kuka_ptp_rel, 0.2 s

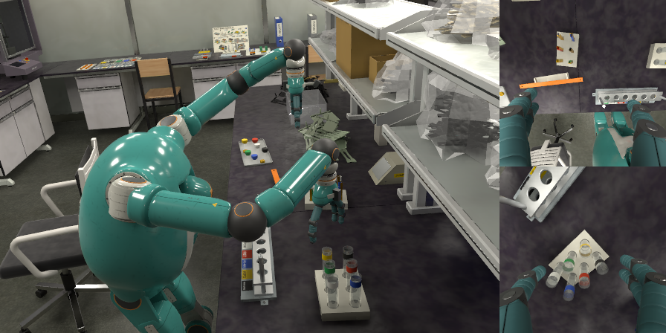R joints 90 42 -53 78 82 -106 1, 545 -128 1008, 0 -1 -100, 62 79 0, 109, tips 0 -64 146, 12 62 147, -12 62 147. L joints 111 71 -62 82 -73 115 -49, 479 289 1202, 0 -1 -100, 0 -100 1, 126, tips 0 75 145, 12 -74 147, -12 -74 147. Torso joints 469. Base. Camera 465 -1198 1702, -10 90 -42, 99 8 -8

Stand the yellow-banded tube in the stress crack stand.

R: PTP_REL {A1 -0.08, A2 0.23, A3 -1.70, A4 0.30, A5 0.59, A6 1.60, A7 0.33}
R: GRIP(94.8)
R: SET_thumb({thumb_x 0.0, thumb_y 4.0, thumb_z 0.1})
R: SET_index({index_x 0.0, index_y -7.8, index_z 0.1})
R: SET_middle({middle_x 0.0, middle_y -7.8, middle_z 0.1})
L: PTP_REL {A1 -0.09, A2 -0.06, A3 -0.05, A4 -0.06, A5 -0.02, A6 -0.05, A7 -0.04}
